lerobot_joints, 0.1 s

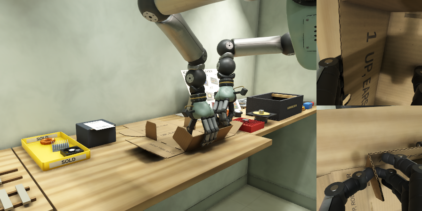R joints 70 38 -82 99 -84 1 59, 447 -134 72, -22 21 -95, 2 98 21, 0, tips 0 -1 141, 23 28 146, 0 14 143, -23 28 146. L joints 90 7 -119 89 -62 13 -7, 438 15 29, -21 -1 -98, 98 2 -21, 77, tips 0 85 140, 23 -9 145, 0 -10 145, -23 -9 144. Torso joints 771. Base. Camera -105 673 321, 76 -62 -19, -63 -78 0
{"right_j1.pos": 70.0, "right_j2.pos": 37.8, "right_j3.pos": -82.2, "right_j4.pos": 98.7, "right_j5.pos": -83.9, "right_j6.pos": 0.8, "right_j7.pos": 58.8, "right_grip.pos": 0, "right_thumb_x.pos": 0.0, "right_thumb_y.pos": -1.1, "right_thumb_z.pos": 141.0, "right_index_x.pos": 23.0, "right_index_y.pos": 28.4, "right_index_z.pos": 146.0, "right_middle_x.pos": 0.0, "right_middle_y.pos": 14.0, "right_middle_z.pos": 143.0, "right_ring_x.pos": -23.0, "right_ring_y.pos": 27.8, "right_ring_z.pos": 146.5, "left_j1.pos": 90.3, "left_j2.pos": 7.5, "left_j3.pos": -119.3, "left_j4.pos": 89.5, "left_j5.pos": -61.9, "left_j6.pos": 12.6, "left_j7.pos": -6.7, "left_grip.pos": 61, "left_thumb_x.pos": 0.0, "left_thumb_y.pos": 84.9, "left_thumb_z.pos": 139.9, "left_index_x.pos": 23.0, "left_index_y.pos": -9.4, "left_index_z.pos": 144.5, "left_middle_x.pos": 0.0, "left_middle_y.pos": -10.0, "left_middle_z.pos": 144.6, "left_ring_x.pos": -23.0, "left_ring_y.pos": -8.5, "left_ring_z.pos": 144.5, "t1.pos": 771.2, "forward.pos": 0.0, "left.pos": 0.0, "turn_left.pos": 0.0}

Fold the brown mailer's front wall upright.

{"right_j1.pos": 70.0, "right_j2.pos": 37.8, "right_j3.pos": -82.2, "right_j4.pos": 99.1, "right_j5.pos": -84.0, "right_j6.pos": 0.7, "right_j7.pos": 58.9, "right_grip.pos": 0, "right_thumb_x.pos": 0.0, "right_thumb_y.pos": -2.1, "right_thumb_z.pos": 141.0, "right_index_x.pos": 23.0, "right_index_y.pos": 28.1, "right_index_z.pos": 146.5, "right_middle_x.pos": 0.0, "right_middle_y.pos": 15.0, "right_middle_z.pos": 143.0, "right_ring_x.pos": -23.0, "right_ring_y.pos": 28.1, "right_ring_z.pos": 146.5, "left_j1.pos": 88.9, "left_j2.pos": 6.2, "left_j3.pos": -120.3, "left_j4.pos": 85.0, "left_j5.pos": -62.5, "left_j6.pos": 17.3, "left_j7.pos": -9.8, "left_grip.pos": 48, "left_thumb_x.pos": 0.0, "left_thumb_y.pos": 64.5, "left_thumb_z.pos": 148.6, "left_index_x.pos": 23.0, "left_index_y.pos": -2.4, "left_index_z.pos": 142.1, "left_middle_x.pos": 0.0, "left_middle_y.pos": -2.6, "left_middle_z.pos": 142.1, "left_ring_x.pos": -23.0, "left_ring_y.pos": -1.9, "left_ring_z.pos": 142.1, "t1.pos": 770.5, "forward.pos": 0.0, "left.pos": 0.0, "turn_left.pos": 0.0}
